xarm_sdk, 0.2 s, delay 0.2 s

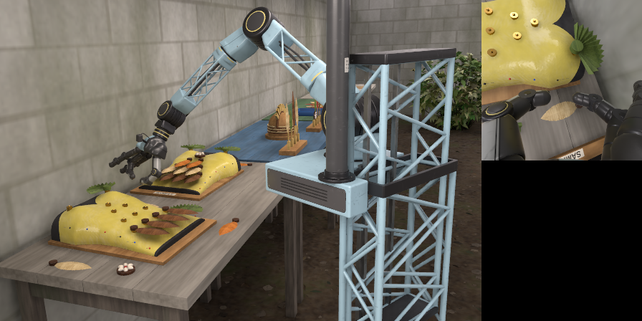R 762 353 916, 1 60 -80, 96 21 17, 36, tips 0 -31 158, 30 125 156, 0 29 161, -30 124 158. Base. Camera -791 1042 1399, 77 -58 -25, -61 -79 -4
arm.set_servo_cartesian([762.0, 352.6, 916.2, 168.3, -35.0, 109.3])
arm.set_gripper_position(201)
arm.move_thumb(0.0, -30.8, 157.7)
arm.move_index(30.3, 124.8, 156.3)
arm.move_middle(0.0, 28.6, 160.5)
arm.move_ring(-30.3, 123.7, 158.0)
base.move(0.0, 0.0, 0.0)

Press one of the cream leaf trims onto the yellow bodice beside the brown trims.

arm.set_servo_cartesian([797.7, 352.8, 896.2, 167.6, -34.7, 91.9])
arm.set_gripper_position(200)
arm.move_thumb(0.0, -30.9, 157.8)
arm.move_index(30.3, 125.2, 156.0)
arm.move_middle(0.0, 28.3, 160.5)
arm.move_ring(-30.3, 125.2, 157.2)
